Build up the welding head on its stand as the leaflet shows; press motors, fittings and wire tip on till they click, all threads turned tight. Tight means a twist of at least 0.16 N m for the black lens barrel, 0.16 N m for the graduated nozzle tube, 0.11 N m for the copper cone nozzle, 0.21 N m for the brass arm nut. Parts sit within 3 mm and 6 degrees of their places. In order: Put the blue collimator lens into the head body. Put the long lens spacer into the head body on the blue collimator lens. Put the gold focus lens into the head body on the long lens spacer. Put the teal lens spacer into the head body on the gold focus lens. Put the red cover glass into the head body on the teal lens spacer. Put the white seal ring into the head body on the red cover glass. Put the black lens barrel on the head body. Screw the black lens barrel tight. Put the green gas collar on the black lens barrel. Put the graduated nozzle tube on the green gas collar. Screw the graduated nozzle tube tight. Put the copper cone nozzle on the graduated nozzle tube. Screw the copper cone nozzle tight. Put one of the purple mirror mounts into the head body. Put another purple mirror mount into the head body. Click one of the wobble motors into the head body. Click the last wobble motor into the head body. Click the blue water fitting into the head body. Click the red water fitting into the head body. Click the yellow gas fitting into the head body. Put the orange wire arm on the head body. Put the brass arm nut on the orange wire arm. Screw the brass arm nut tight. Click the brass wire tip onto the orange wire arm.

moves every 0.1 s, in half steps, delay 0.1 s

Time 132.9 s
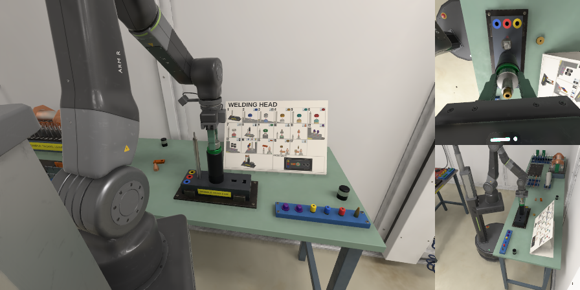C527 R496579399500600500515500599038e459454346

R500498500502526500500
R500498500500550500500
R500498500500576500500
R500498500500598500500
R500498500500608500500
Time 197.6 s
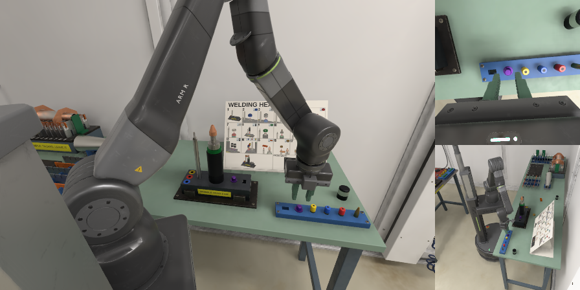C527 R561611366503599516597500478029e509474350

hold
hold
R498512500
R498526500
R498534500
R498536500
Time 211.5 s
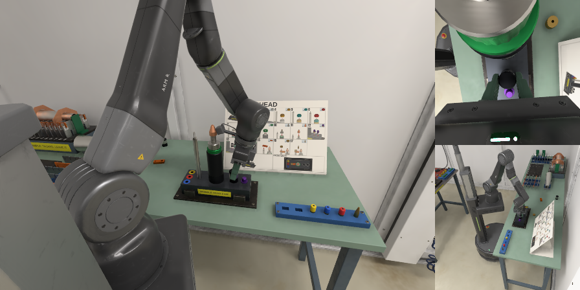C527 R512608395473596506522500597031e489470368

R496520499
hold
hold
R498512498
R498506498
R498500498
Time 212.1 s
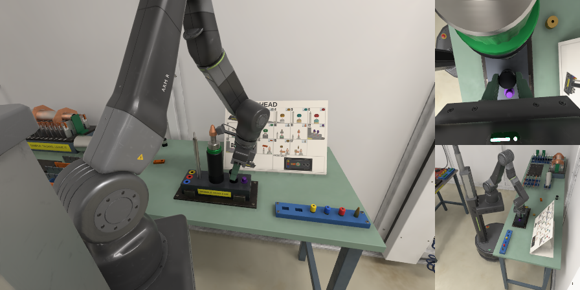C527 R512608395473596507523500597031e489470368

R498496498
hold
hold
R500496498500500500510
hold
hold
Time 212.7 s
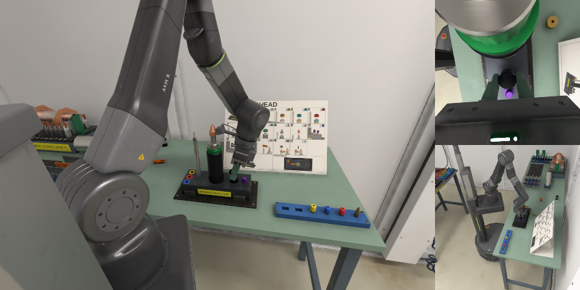C527 R512608395473596507523500597031e489470367

hold
hold
hold
R498490498
R498476498
R498460502
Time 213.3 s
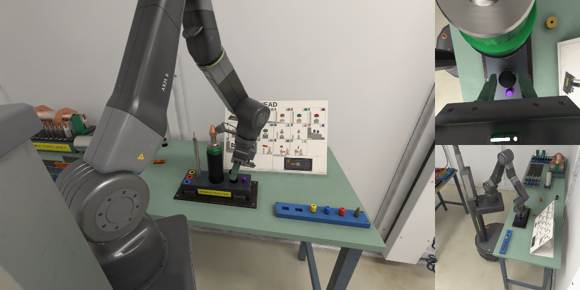C527 R512606395473596506523500597041e488469367

R500446510500498498500
R500442533500492498505
R503448567500488498500
R493462589499488496500
R472476597499490496500
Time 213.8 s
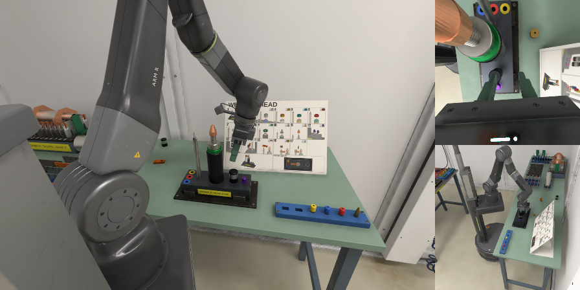C527 R513592406474597504516500599042e481465363

R449488593
R435496586500500498500
R426502579502504498500
R421504576502506498500
R418506573502506498500
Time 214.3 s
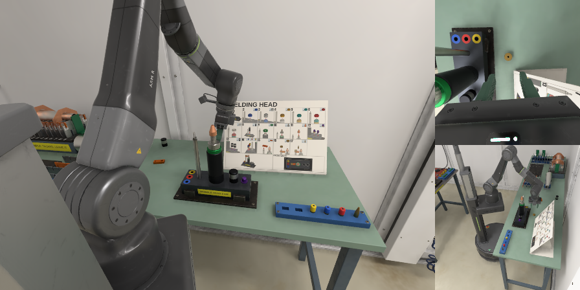C527 R497591431477597503515500599046e473468374

R418508571502508498500
R415506569500508498500
R416506571500508498500
R418508571501506496500
R420510570501506494500
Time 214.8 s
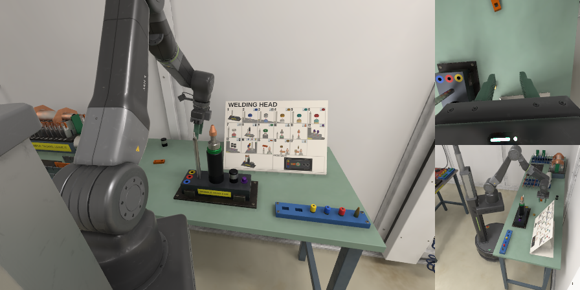C527 R475593452480598504522501598046e461473384

R420510570501504494500
R420514570
R420516570500500498500
R420516570500500498500
R417518569
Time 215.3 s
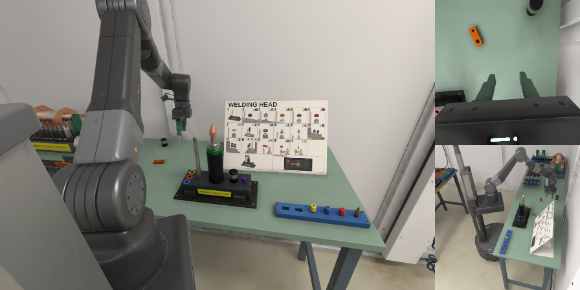C527 R453597473485599503524501597046e449482396

R419518568502498498500
R419520568
R419522568
R426526563
R439528552500498500500
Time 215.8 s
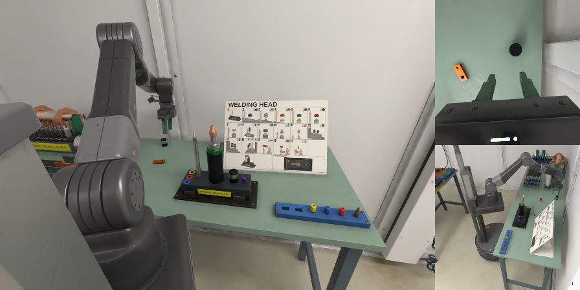C527 R431603493486599503523500597046e437498408

R456528537
R477524519502500500500
R493516505
hold
hold
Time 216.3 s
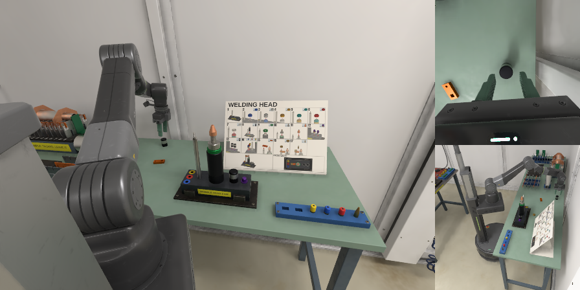C527 R423610500487599503522500597046e431511414

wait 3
R502498498
hold
R502498498
hold
hold
R499514496
R497532494
R497544494
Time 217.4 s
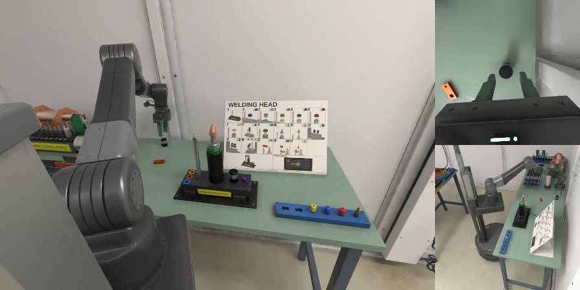C527 R423611500487599503522500597046e431511415

R497546496
R500536498
R500522498
R500508500
hold
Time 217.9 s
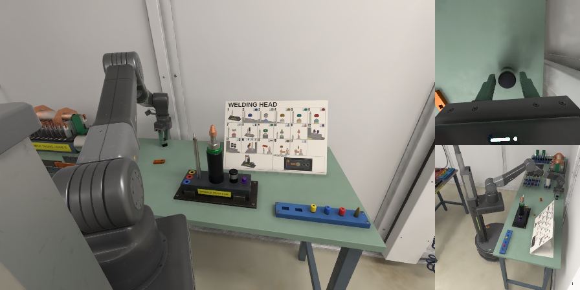C527 R423621500487599503522500597046e430517417

hold
R502498498500500500474
hold
hold
R500498498
hold
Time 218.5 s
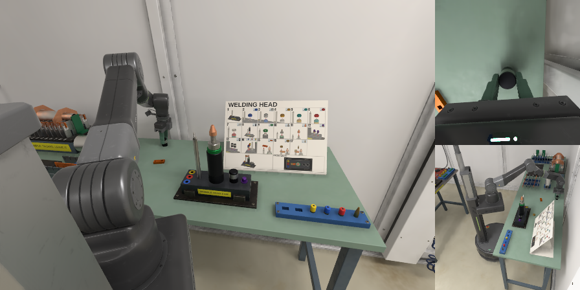C527 R423622500487599503522500597031e430517417

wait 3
R500482498
R505466493
R528456474500498500500
R554454453500494500500
R572458439500492500500
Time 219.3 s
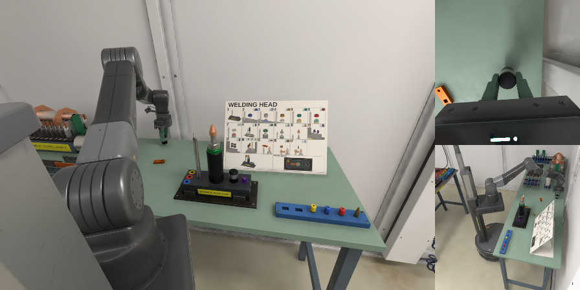C527 R425616497487599503522500598031e432511415

R579466432500492500500
R582472429500492500500
R582474429500492500500
R582474429498492500500
R582474429498492498500
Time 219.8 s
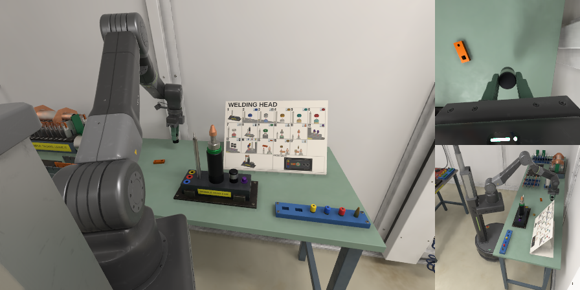C527 R446607479486599503514499599031e444492404

R584476429500492498500
R584476429500492500500
R580476430500492500500
R577478432500492498500
R579478432498492498500
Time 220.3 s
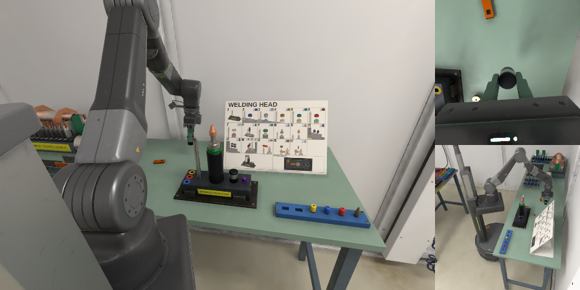C527 R469601459486599502507499600031e456480393

R583478431498492500500
R584480429500492500500
R582480427500494498500
R579480424
R574482421
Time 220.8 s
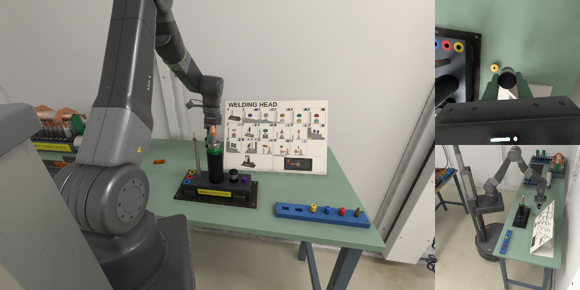C527 R491596440486599500500500600031e467472382

R569482415500504500500
R564484410500510500500
R560486407500514500500
R555488404500518500500
R551498403498520498500
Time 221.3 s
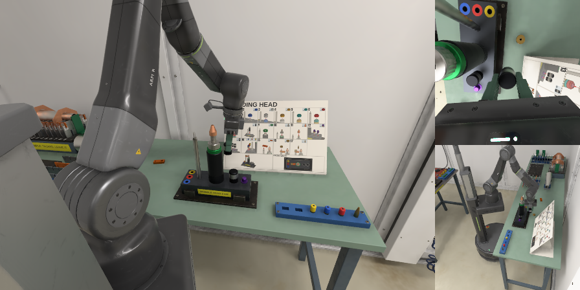C527 R510592416486599502506499600031e476466368

R547510407498520498500
R537532428500516500500
R525548450500512500500
R512544475
R502528491
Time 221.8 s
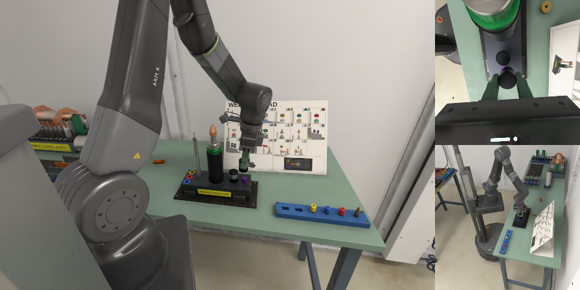C527 R521598394486599504522500598031e484465361

R498512498
R498502498
hold
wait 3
R496500501
hold
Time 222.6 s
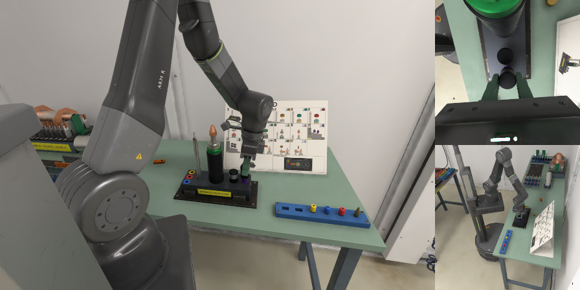C527 R522602393486599503522500598031e486467363

R498498498
hold
hold
R498502498
R498508498
R498510498
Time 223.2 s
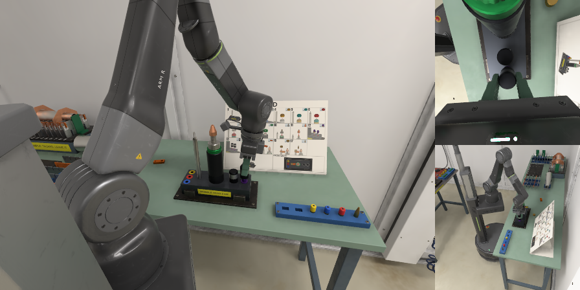C527 R522603393486599503522500598031e486467364

R498510498
R498512498
R498514498
R500512500
R500510500
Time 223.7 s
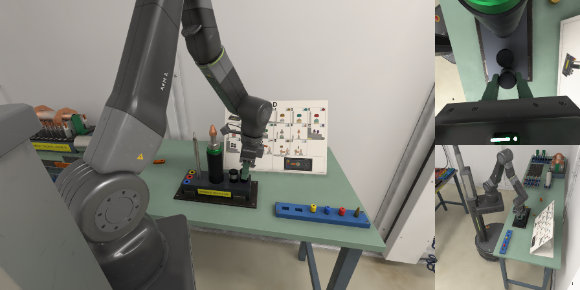C527 R521607393486599503522500598031e488469366

R498504498
R498502498
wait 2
R498506498
R498510498
R498516498
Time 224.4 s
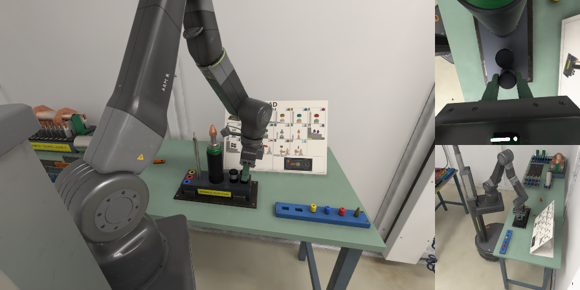C527 R522608393486599503522500598031e489470367

R498518498
R498518498
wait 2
R498512498
R498506498
R498500498
R498496498
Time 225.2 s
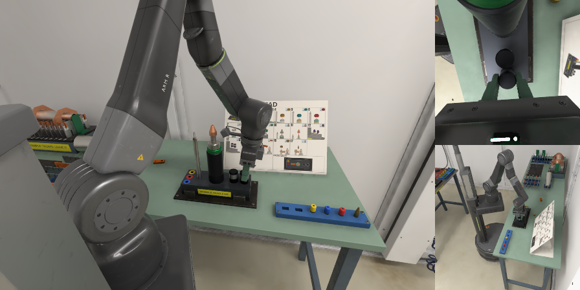C527 R521608393486599503522500598031e489470367

R500494498
hold
hold
R500494498500500500510
hold
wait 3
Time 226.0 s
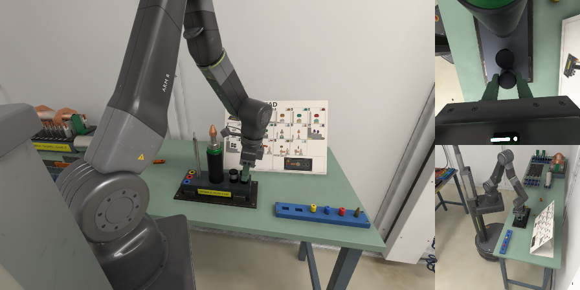C527 R521608393486599503522500598032e489470367

R498500498
R498492498
R498476498
R502460498
R507446495
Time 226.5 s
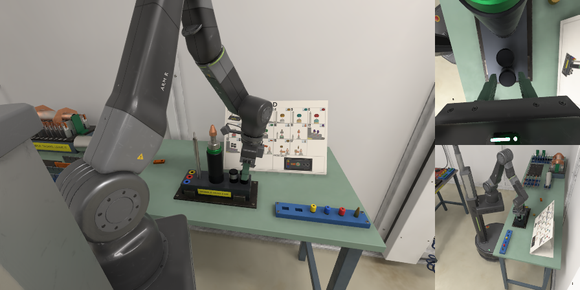C527 R522605393486599503522500598041e487468365

R528442485501500506487
R557452469503500514500
R580470458503500518500
R589490453503500518500
R593506452503500514500
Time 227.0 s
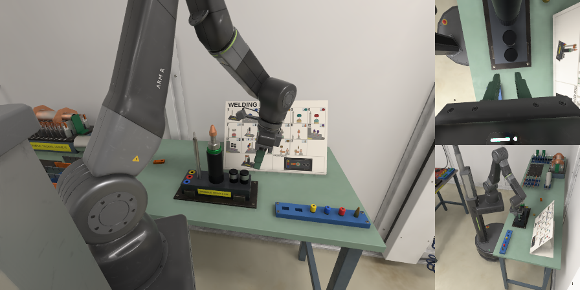C527 R533592387478597505522500597028e491465356

R593516452502500508500
R591522452501500504500
R593526452499500504500
R593528452
R591532454500500502500
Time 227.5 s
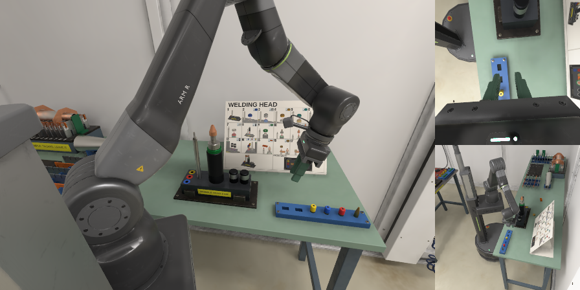C527 R559597373469595507522500598028e512476352

R580534458
R567540465500500500500
R543538478500500500500
R520532490
R506518497
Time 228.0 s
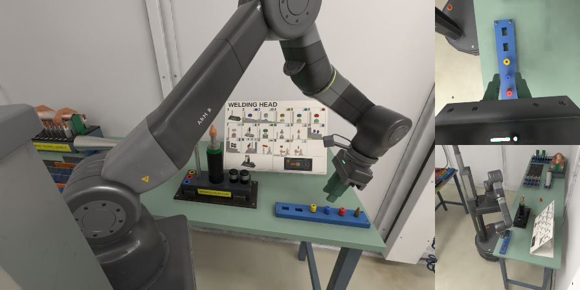C527 R579607362467594507522500597028e528490349

hold
R498500500
hold
hold
R496514501
R496528503
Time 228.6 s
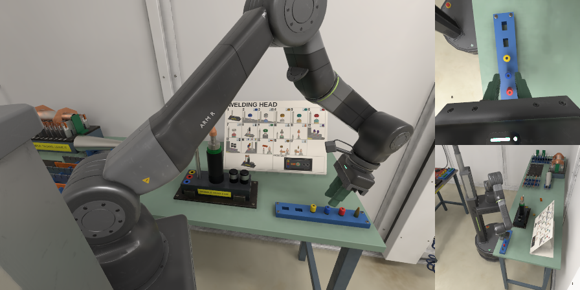C527 R580610362468594507522500597028e530492349

R496538503
R498542502
R498534500
R498520500
hold
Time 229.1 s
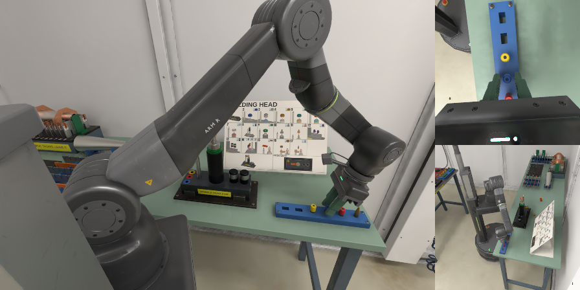C527 R580620362468594507522500597028e533498350

hold
R498498500500500500472
hold
hold
hold
hold
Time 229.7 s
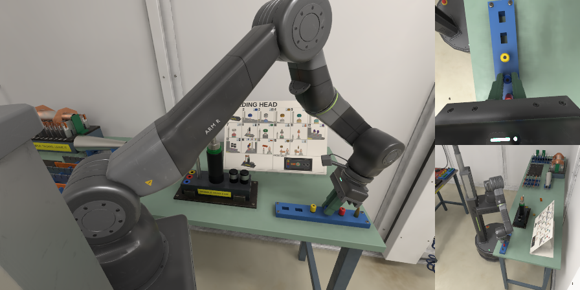C527 R580620362467594507522500597015e534498351

hold
R498484498
R498466500
R490450502500508500500
R475442507500518500500
R452442513500536500500
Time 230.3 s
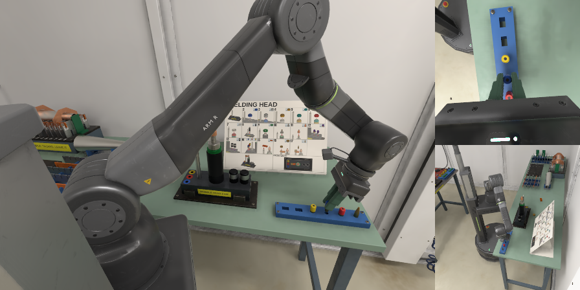C527 R579614362468594508525500597015e531494349

R430450519500554500500
R421460523500562500500
R419468524500564502500
R423476523500564502500
R425478522500564500500
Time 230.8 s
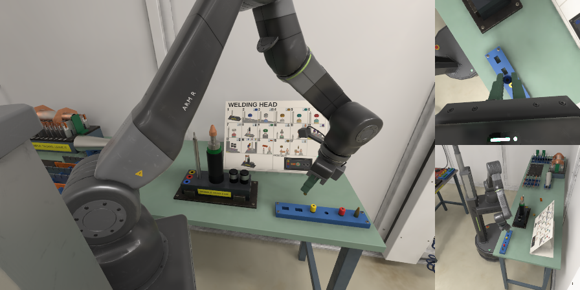C527 R561602368476594523568500573015e514476346

R426480520500564500500
R428482520500564500500
R432486519500564500500
R430488519500564500500
R426488518500564500500
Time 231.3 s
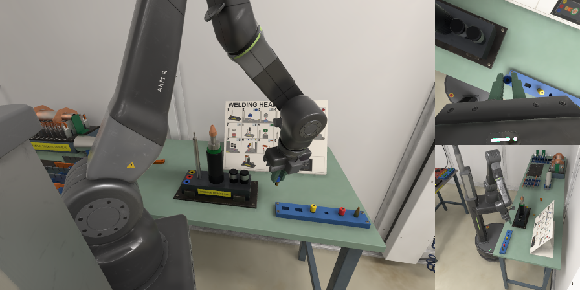C527 R542597374494594532598500520015e495463344

R424486517502562500500
R423486513502556502500
R426488508500550502500
R434488506500544500500
R446490504500534500500
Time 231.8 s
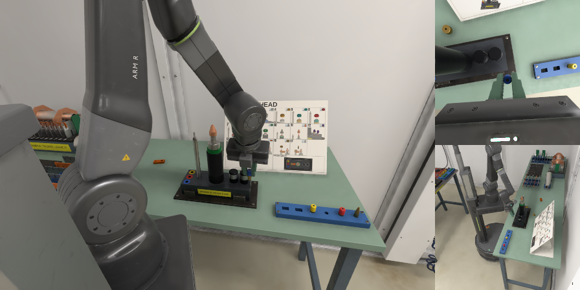C527 R522594379512594531594500465015e475456343

R456492502500528502500
R460492502500526502500
R460492502500524500500
R460492504502524500500
R458492504502522500500
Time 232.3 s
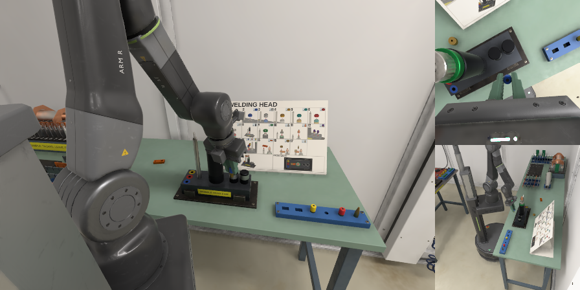C527 R509591380520594526581500441015e464453341

R458494502500522500500
R458494504502522502500
R458496504502522502500
R458496502500524500500
R442496507500536500500
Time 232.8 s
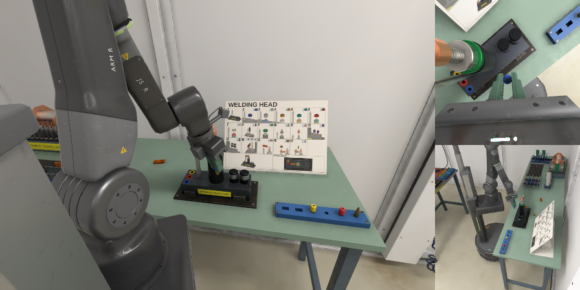C527 R498589381525594522566500425015e458452338

R423498513502550502500
R416506520500558502500
R422516527500562502500
R436534539500564502500
R452550548498564502500
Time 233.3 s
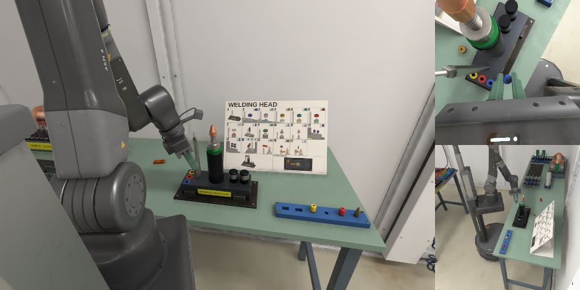C527 R479590386533594509525501403015e449453343

R464556548498556502500
R475556539500544500500
R486546523502528500500
R494532509502512502500
R498516500
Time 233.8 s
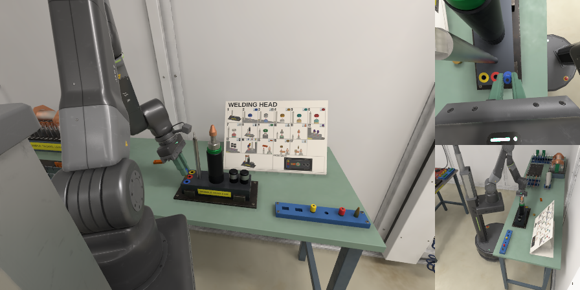C527 R470604397533594493479500402015e442464371

R500504498500500500500
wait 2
R500500498
hold
R500500498
R501504496
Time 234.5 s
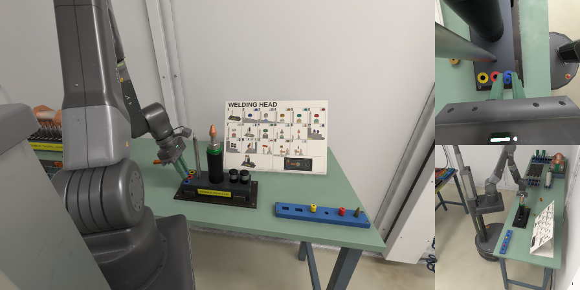C527 R470607397533594493478500402015e441465373

R501510496
R501514496
R500514498
R500514498
R500514498
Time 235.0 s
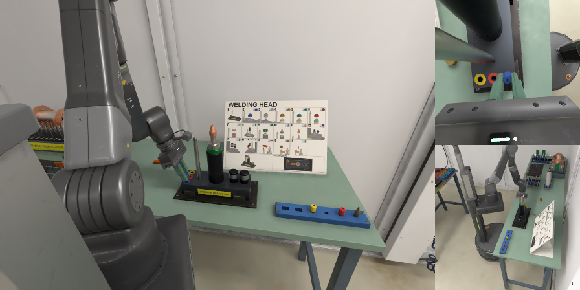C527 R470610397533594493478500402015e441467377

hold
hold
R500506500
R502510500
R502514500
R502518500
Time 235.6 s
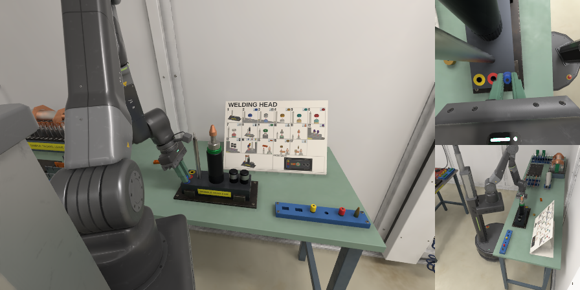C527 R470611397533594493478500402015e441468378

hold
R502514498
hold
hold
R502506498
R500502498
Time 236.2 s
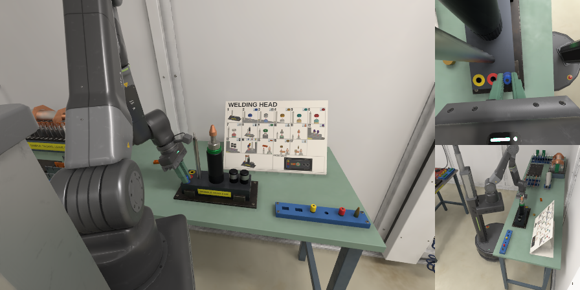C527 R470612397533594493478501402015e442469379

R500500498
R500496498
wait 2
R500496498500502500510
R500496498500502500506
hold
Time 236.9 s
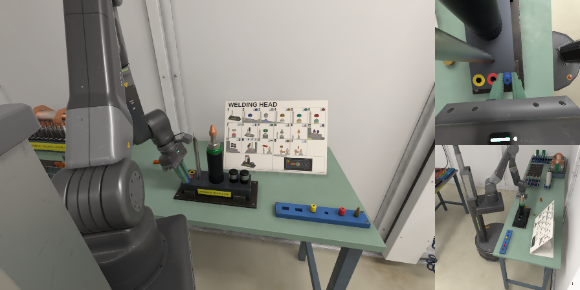C527 R470612397533594493478500403015e441469379

hold
hold
hold
R500496500
R500484498
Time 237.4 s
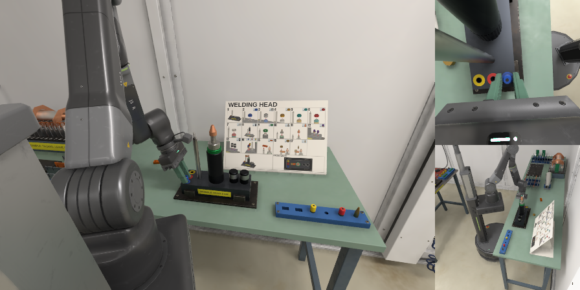C527 R470611397533594493477500403021e441468379

R499470496500498500500
R504454487500492500500
R510444476500486500508
R516448458500478500500
R524460443500470500500
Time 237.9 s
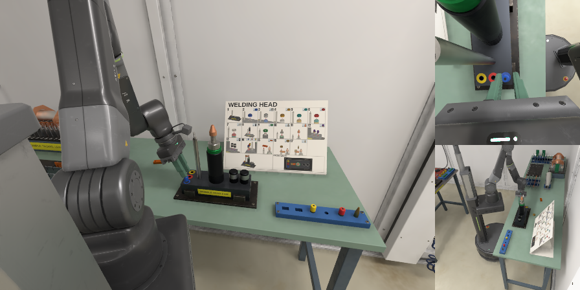C527 R471602395533594495483500401021e443461366

R537470436500466500500
R553476437500468500500
R573484447500478500500
R590490458500490498500
R600496471
